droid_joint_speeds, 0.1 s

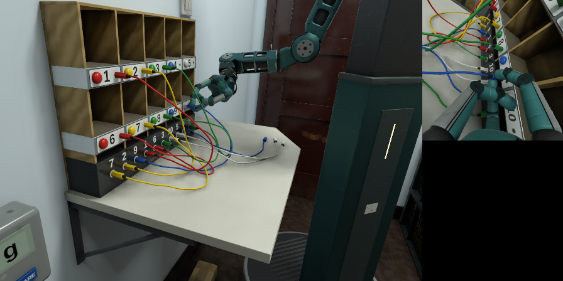R joints -53 11 72 60 -97 -4, 164 445 140, -30 84 -45, 88 43 21, 19, tips 0 30 106, 11 6 151, -10 6 150. Torso joints 801. Base. Camera -676 713 353, 87 -34 -35, -35 -94 4

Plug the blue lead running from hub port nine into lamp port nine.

[0.00, 0.02, -0.05, 0.00, 0.02, -0.02, 0.87, 0.000, 0.000, 0.000, 0.000, 0.000, 0.000, 0.000, 0.000, 0.000, 0.000, 0.000, 0.000, 0.00]
